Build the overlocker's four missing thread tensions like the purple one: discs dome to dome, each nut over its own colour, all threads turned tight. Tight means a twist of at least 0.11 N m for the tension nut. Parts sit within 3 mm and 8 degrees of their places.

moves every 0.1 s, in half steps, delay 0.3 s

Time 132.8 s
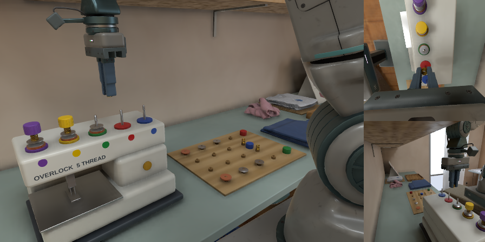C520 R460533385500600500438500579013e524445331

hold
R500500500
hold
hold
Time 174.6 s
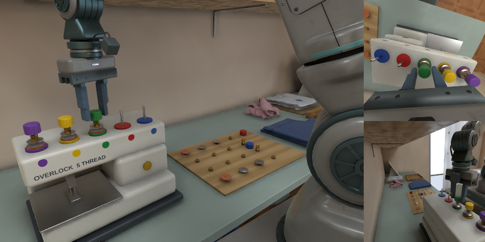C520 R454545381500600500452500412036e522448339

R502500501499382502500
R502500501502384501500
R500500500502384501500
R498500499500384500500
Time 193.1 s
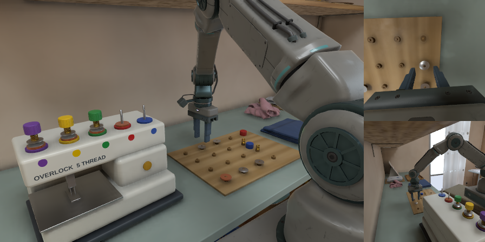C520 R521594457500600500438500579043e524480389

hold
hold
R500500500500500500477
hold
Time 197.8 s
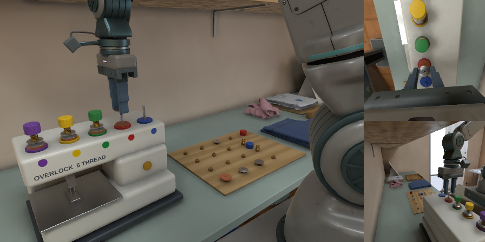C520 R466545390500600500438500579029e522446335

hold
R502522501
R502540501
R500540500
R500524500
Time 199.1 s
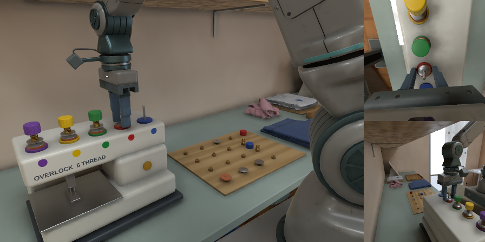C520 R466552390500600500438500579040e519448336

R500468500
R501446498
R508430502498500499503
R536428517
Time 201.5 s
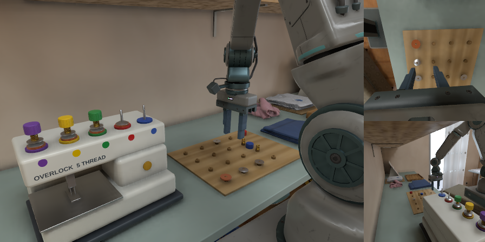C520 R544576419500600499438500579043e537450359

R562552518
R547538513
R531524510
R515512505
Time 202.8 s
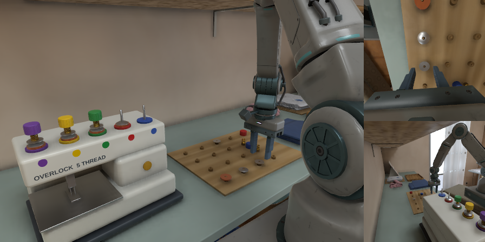C520 R565596425500600500438500579043e547463380

hold
hold
R500500500500500500477
hold
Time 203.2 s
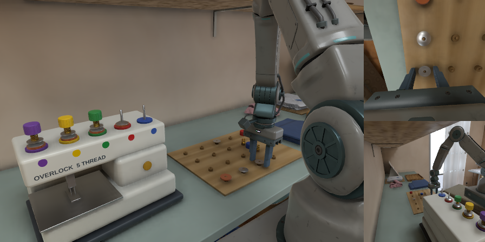C520 R565601425500600500438500578043e548466384

hold
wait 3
R500490500
R498478499
R489458495
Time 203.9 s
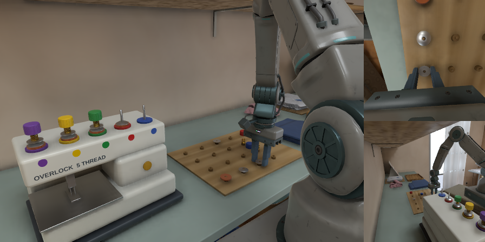C520 R565601425500600500438500579029e548466384

R477442494
R453426487
R430418479
R415418474
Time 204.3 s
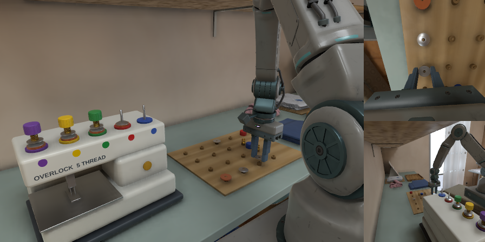C520 R563594425500600500438500579029e546462379

R411422472
R409426473
R407426473
R407426473
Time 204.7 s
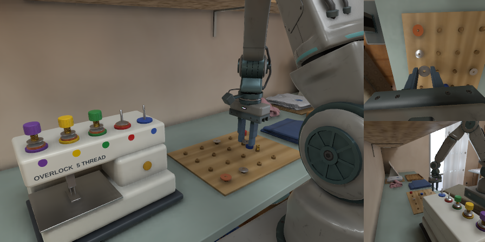C520 R550580421500600501438500579029e540454367

R409426473
R410426472
R409426469497500501500
R410426465
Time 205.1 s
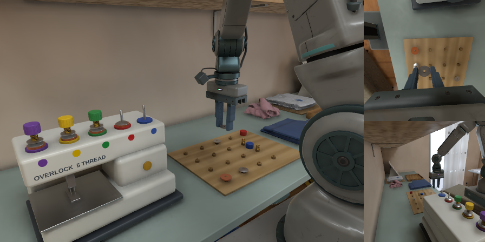C520 R529563415500600501438500579029e535446348

R410428465
R408428464
R408432462
R404438460
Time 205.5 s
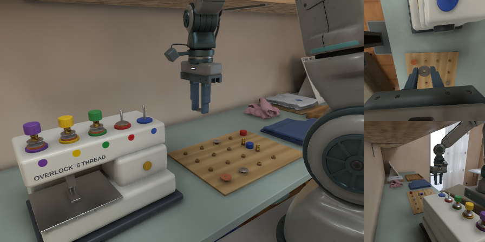C520 R511548408500600500438500579029e537442338

R400448458
R395466456
R394482453
R403494457
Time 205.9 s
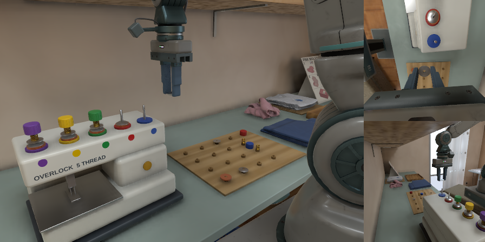C520 R491535401500600500438500579029e536442333

R417500464
R441502475
R461502484
R481500493
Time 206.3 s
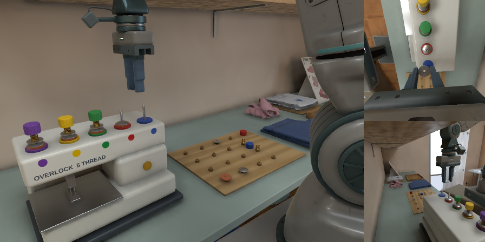C520 R474533393500600500438500579029e531443333

hold
hold
hold
R500522500e488504497
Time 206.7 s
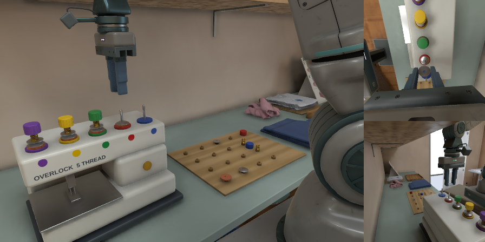C520 R466533390500600500438500579029e526444333

R500544500
R500552500
R501540503
R502530501
R500524500
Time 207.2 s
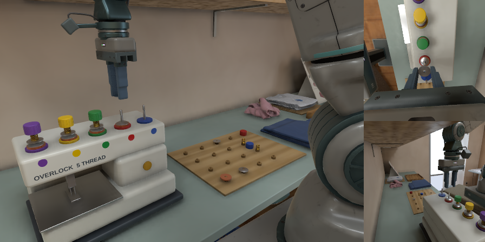C520 R466537390500600500438500579029e524445333

R500514500
hold
hold
R500500500
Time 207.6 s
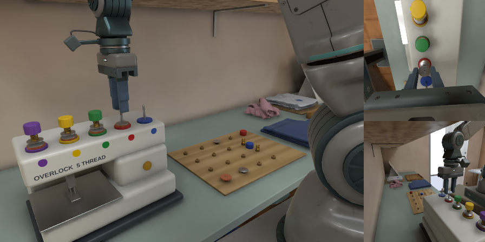C520 R466544390500600500438500579029e522446334

hold
R500510500
R500528500
R500536500
R500528500
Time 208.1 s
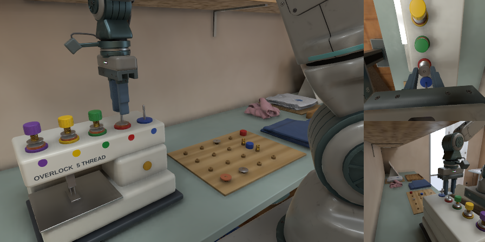C520 R466545390500600500438500579029e522446334

R500516500
hold
hold
hold
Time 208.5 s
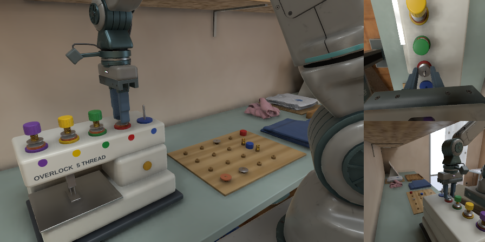C520 R466550390500600500438500579029e519447335

R502498501500500500511
hold
hold
hold
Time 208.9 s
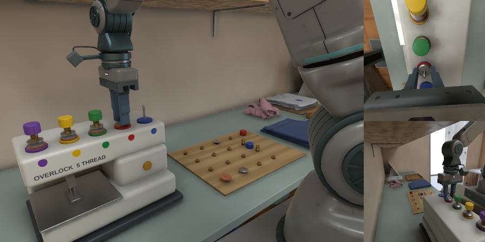C520 R466551390500600500438500579029e519448335

R500498500
R500486500
R500470500
R504446502500498500500
R512432508500496500488
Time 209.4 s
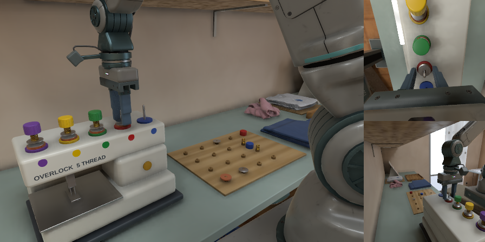C520 R467551390500600500438500579040e519448335

R537430524500488500500
R567444540500480500500
R590466553500476500500
R598488556500476500500
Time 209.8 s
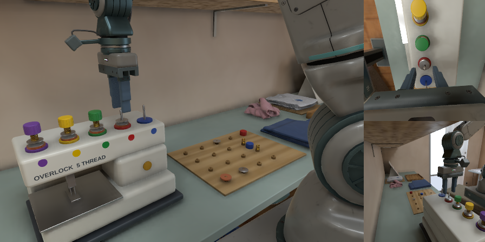C520 R467541391500600500437500578029e523446334

R596512555500476500500
R594530554500478500500
R590544553501478498500
R588552552501480498500
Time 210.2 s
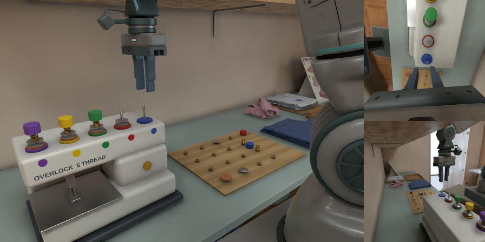C520 R486534401500600500425500566028e534443335

R585560550500480500500
R583562549500480500500
R584562547500478500500
R584560547502478501500
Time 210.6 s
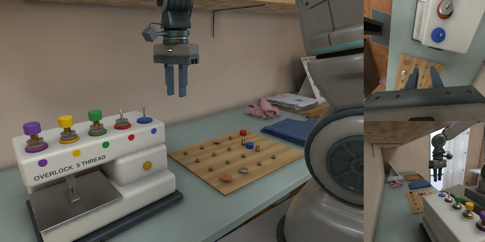C520 R502541410500600500417500555028e535443339

R586562548503480499500
R584562547503480499500
R583562549501480498500
R583562549500478500500
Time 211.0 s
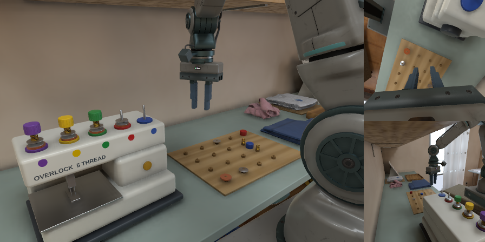C520 R519554420500600499409500543028e534446349

R583562549500478500500
R584562547502480501500
R584562547502480501500
R584562547500480500500
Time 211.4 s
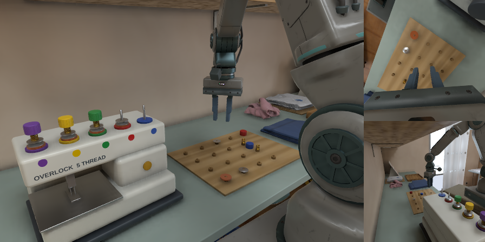C520 R536567430500600499404500529028e536452362

R583562549501480498500
R581560548503480499500
R571554542502482501500
R561546535500486500500
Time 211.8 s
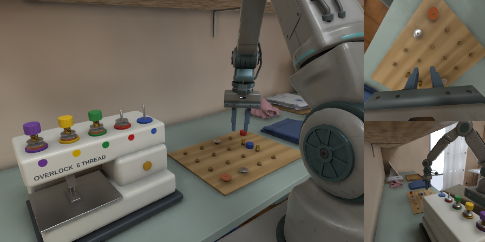C520 R555581441500600499401500513028e545463380

R544532525500488500500
R529522518
R516510509503496499500
hold
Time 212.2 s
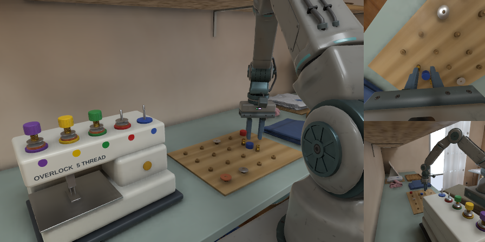C520 R567590448500600499400500502028e552470388

hold
hold
hold
R500520500
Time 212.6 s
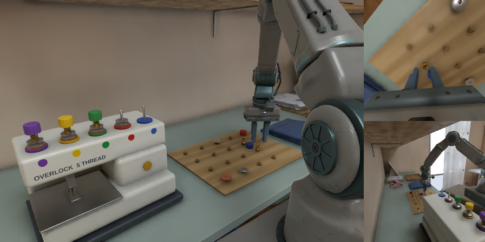C520 R571593450500600500400500499028e554472390

R499538497
R501540498
R501524498
R500510500
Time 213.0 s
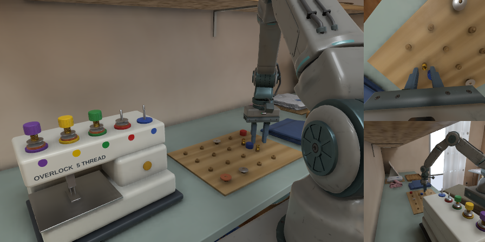C520 R571596450500600500400500499028e554473390

hold
hold
R500500500500500500479
hold
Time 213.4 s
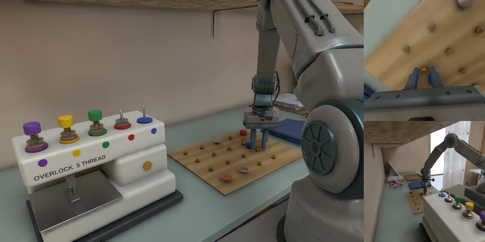C520 R571600450500600500400500499028e555476393

hold
hold
hold
hold
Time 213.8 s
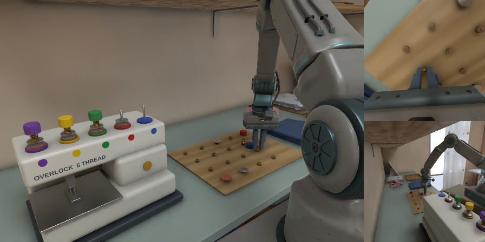C520 R571600450500600500400500499012e555476393

R500490500
R498478499
R490458493500506500500
R476444485500510500500
R453430474500516500500
R432424462498520499500
R418424453497524501500
